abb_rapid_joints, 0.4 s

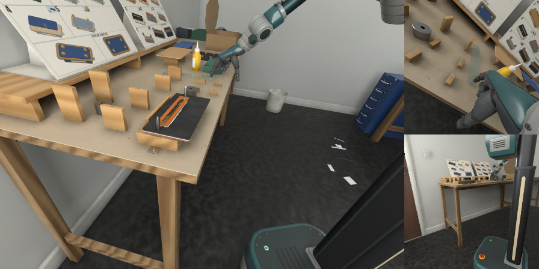R joints 47 120 -93 110 60 -12 46, 264 -582 821, -1 -2 -100, 91 -42 0, 69, tips 16 -11 123, 15 104 124, 6 43 74, -10 40 66, -21 39 60. Torso joints 632. Base. Camera 533 197 1075, -20 -80 -57, -98 19 8
MoveAbsJ [47.4,120.4,-92.7,109.9,60.4,-11.7,45.6], vmax, fine, tool0;
g_MoveTo 69.3;
Set_thumb [15.5,-10.6,123.2];
Set_index [14.7,104.0,123.5];
Set_middle [6.1,43.3,73.9];
Set_ring [-9.8,40.1,65.8];
Set_little [-21.1,38.8,59.7];
Set_torso [632.1];
Set_base [0.0,0.0,0.0];

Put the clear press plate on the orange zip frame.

MoveAbsJ [43.4,121.3,-89.6,110.4,64.0,-11.0,43.8], vmax, fine, tool0;
g_MoveTo 57.0;
Set_thumb [14.5,-5.6,124.2];
Set_index [15.0,88.4,128.3];
Set_middle [6.1,43.3,74.0];
Set_ring [-9.9,40.0,65.8];
Set_little [-20.8,38.8,59.8];
